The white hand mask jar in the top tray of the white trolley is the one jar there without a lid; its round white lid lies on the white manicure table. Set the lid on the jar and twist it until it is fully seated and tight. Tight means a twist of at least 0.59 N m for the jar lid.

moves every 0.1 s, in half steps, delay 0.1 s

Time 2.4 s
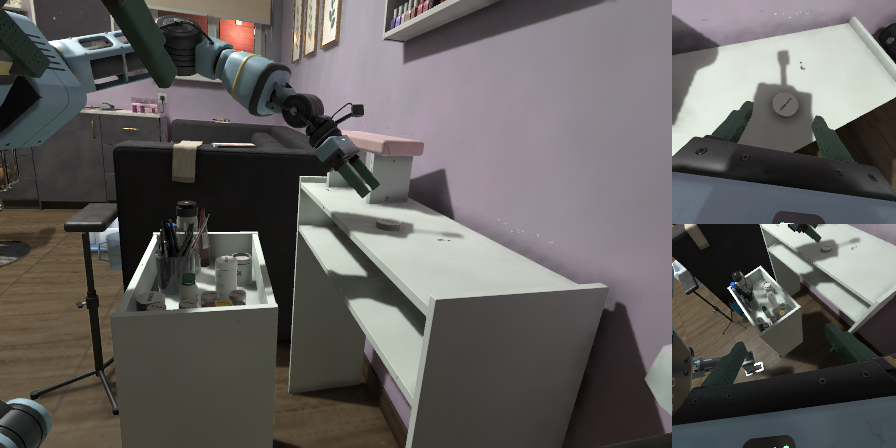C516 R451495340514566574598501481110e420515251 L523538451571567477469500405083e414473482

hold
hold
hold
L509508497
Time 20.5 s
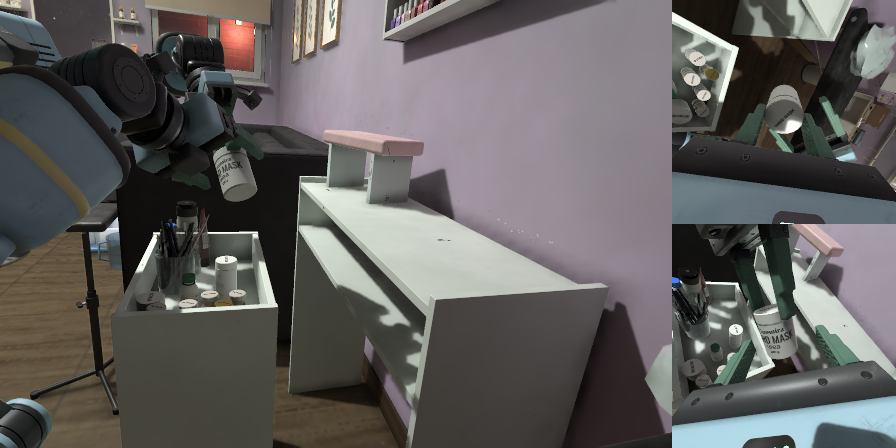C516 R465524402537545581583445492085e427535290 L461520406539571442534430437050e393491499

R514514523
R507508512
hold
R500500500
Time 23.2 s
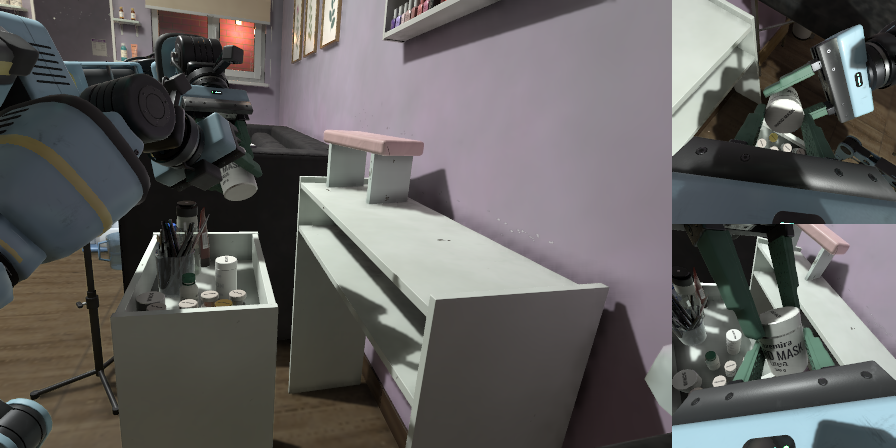C516 R465528407537545581584446491050e427537294 L461521406540571442412514455050e393491499

L500502500541576439500
L500500500541576439500
L500500500544576438500
L500500500544576438500e504506499
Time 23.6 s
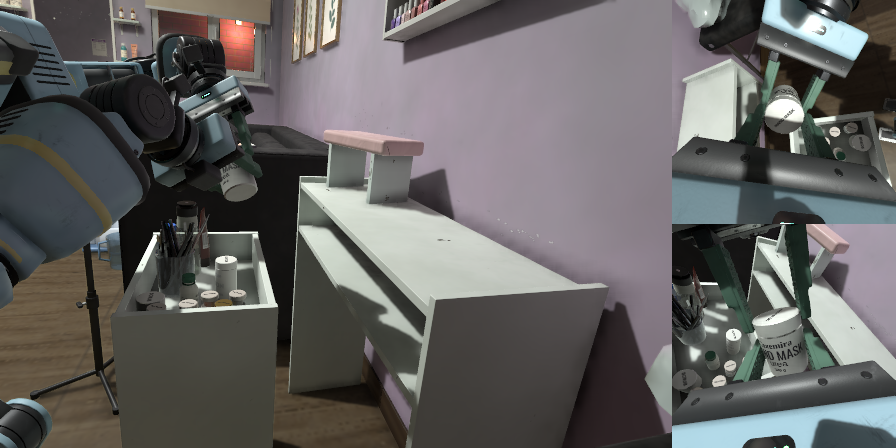C516 R465529407538545581584446491050e427537294 L461521406540571442416554509050e393491499

L500500500544576438500
L500502500541576439500
L500500500541574441500
L500500500537564448500
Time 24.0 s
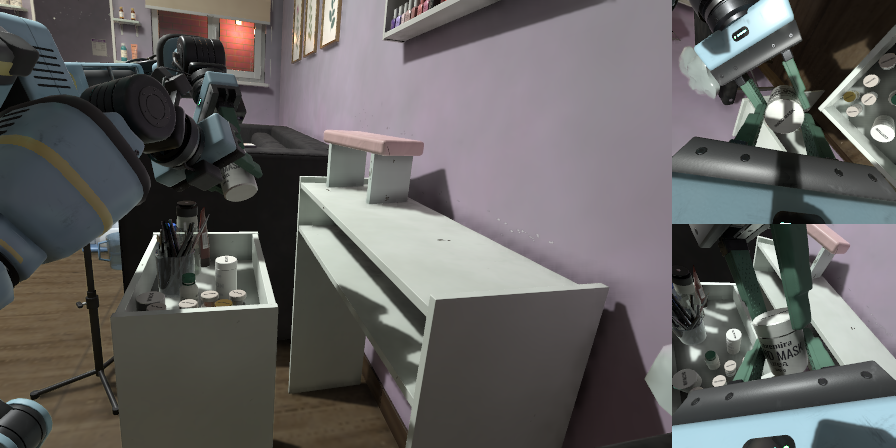C516 R465529407538545581584446491050e427537294 L461521406540571442468570563050e393492499

L500500500530554457500
L500500500522542467500
L499500502519532472500
L498500501515526479500
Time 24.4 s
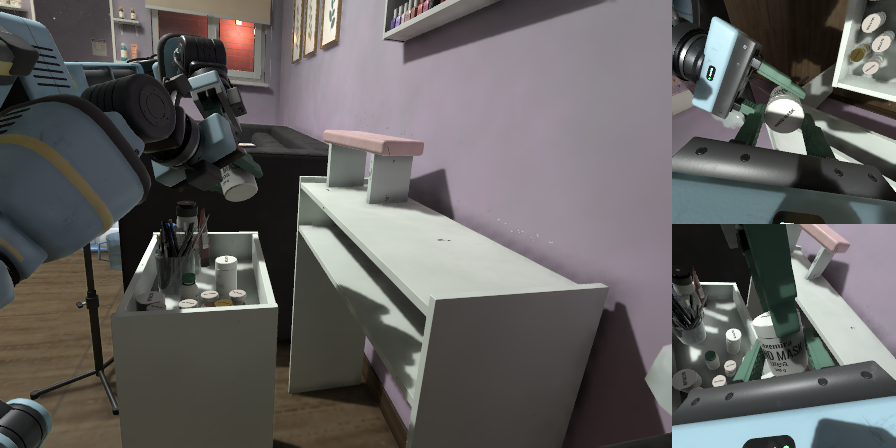C516 R465529407538545581584446491050e427537294 L461521406540571442514558580050e393492499

L499500502512520483500
L500500500511518485500
L500502500511518485500
L500502500511518485500
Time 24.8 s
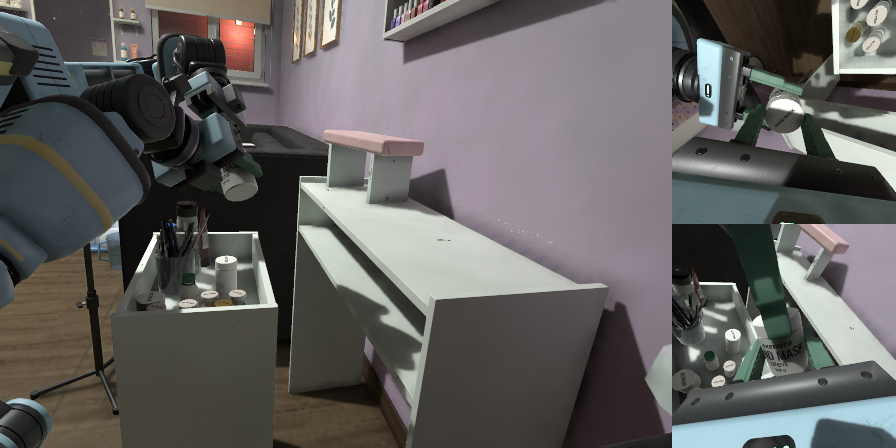C516 R465529407538545581583445491050e427538294 L461521406540571442535547581050e393492499

L498500501511518485500
L498500501510516488500
L500502500507512492500
L500502500506510494500
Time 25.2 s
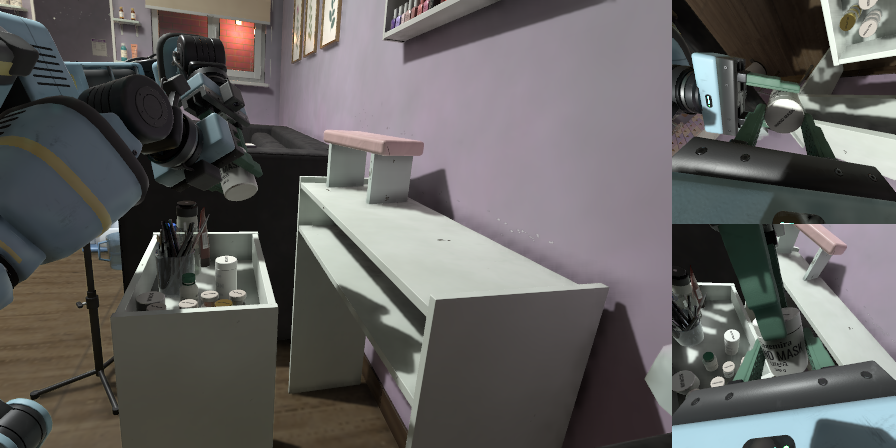C516 R465528407539544581583445490050e427538294 L461520406540571442545540580050e393492499

R500500500500500500500 L500500500499498502500
hold
L500498500
hold
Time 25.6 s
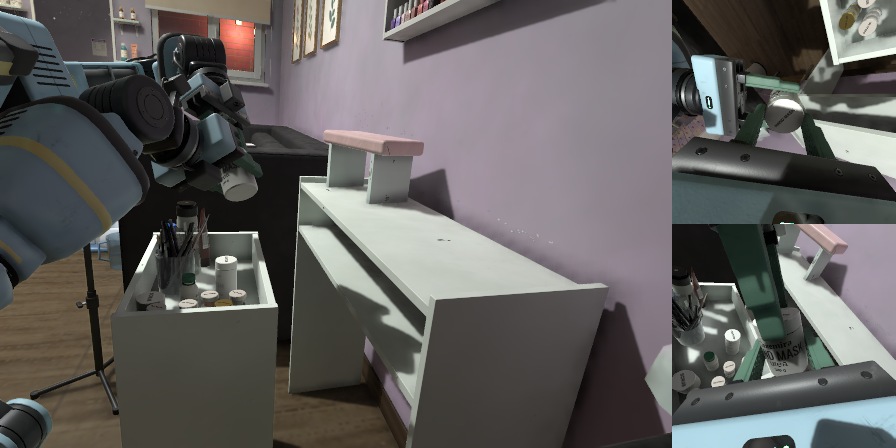C516 R465529407538545581583445491050e427538294 L461520406540571442546539580050e393491499

hold
R500500500501502498535
hold
hold
hold
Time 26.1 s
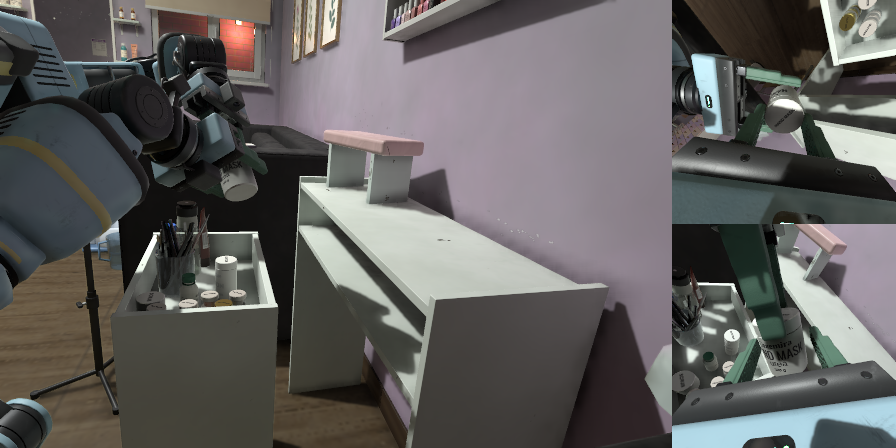C516 R465528407539544581583445490083e426538294 L461520406540571442545540580050e393491499

hold
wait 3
R499498498
R493492488
R485484473
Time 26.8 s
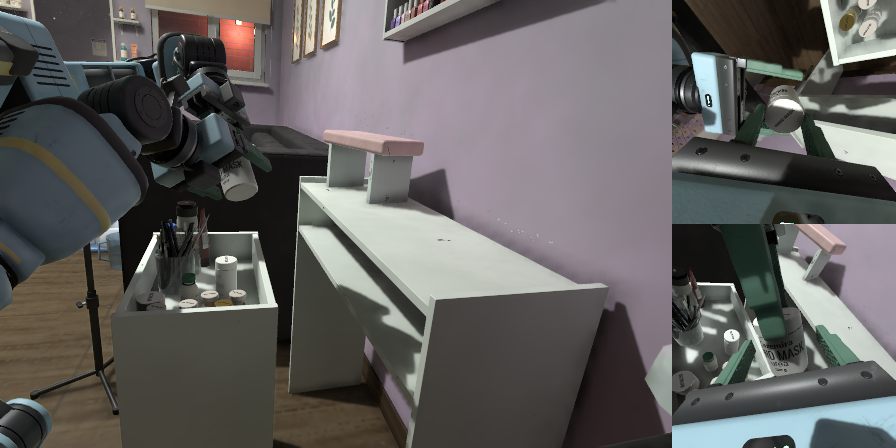C516 R465528406539544581583445490085e426538293 L461520406540571442545540580050e393491499

R475474453
R467464436 L499500504500498500500
R461458421 L496502513498494506500
R457454416 L494504527495486515500
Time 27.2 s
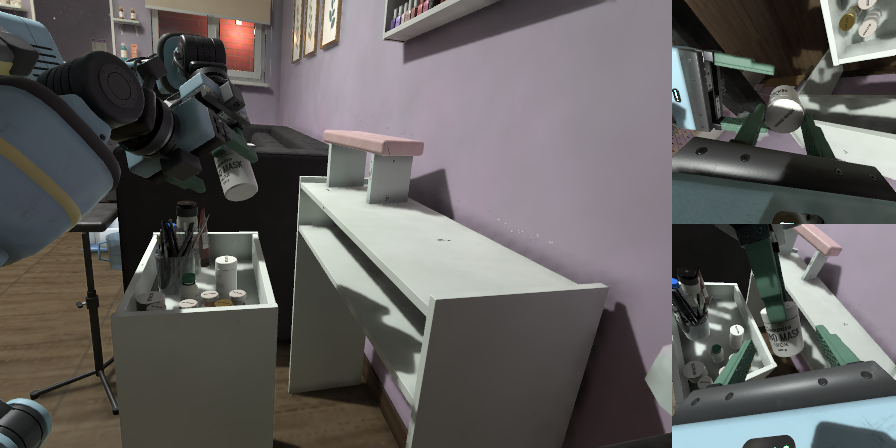C516 R460523397540544581583445489085e426537286 L461521406540571442544540580050e393492499

R459458421 L493508544492474525500
R465464435 L491510556490462534500
R476474455 L490512566489450543500
R485484473 L489512570490442547500
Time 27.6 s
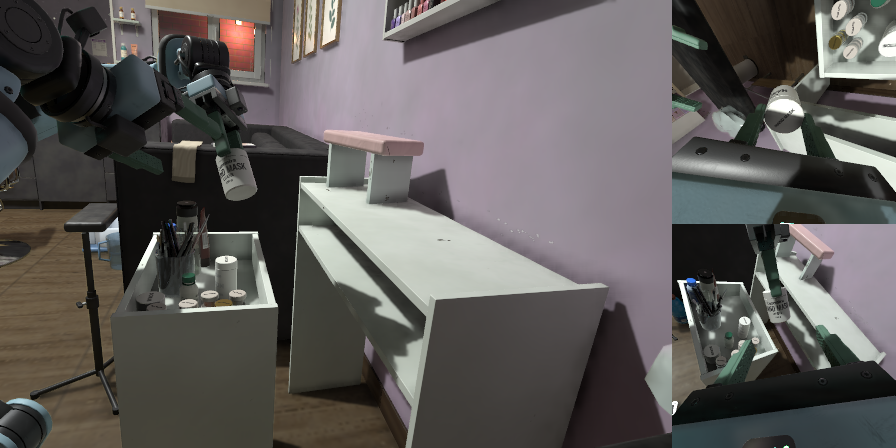C516 R452514380540544581583445489085e424535272 L460522415537575445521550584050e388494501

R496494486 L488512567489440549500
L489510564490438547500
R500500500 L490510560491434545500
L491510558493432544500
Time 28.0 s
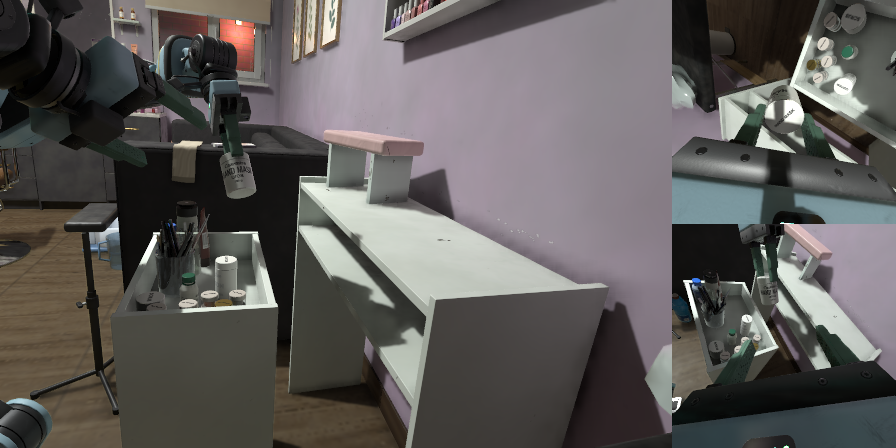C516 R451512377540544581583445489085e424534269 L457525429531583454465555576050e382496503

L491512556494432542500
L491510556494430540500
L491510556497430539500
L492510554498428535500
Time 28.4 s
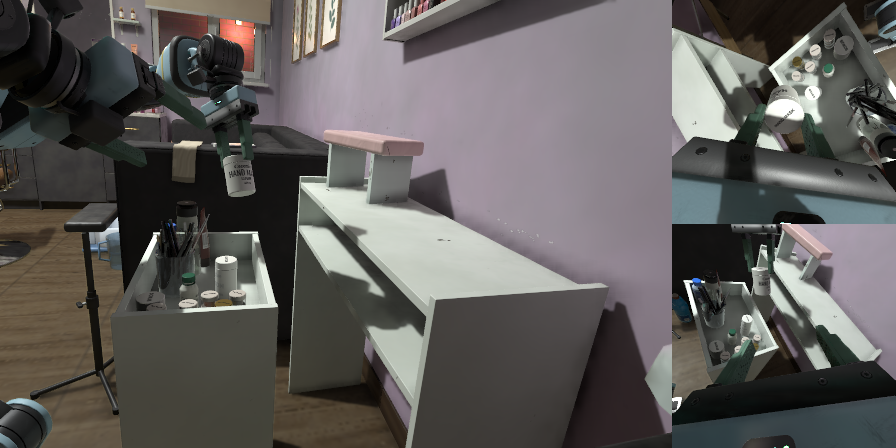C516 R451512377540544581583445489085e424534269 L455527442525590464418539542050e380497504

L491514552500426534500
L491520550501426532500
L494526548501426530500
L492532546504426528500
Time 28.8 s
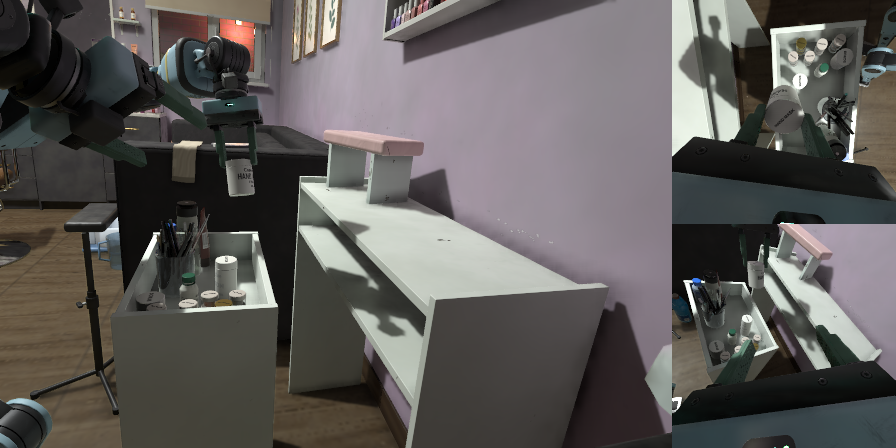C516 R451512377540544581583445489085e424534269 L453530453518595474402516491050e378498504

L494540542505424526500
L496548534506422523500
L496558526508422521500
L497566518511422520500
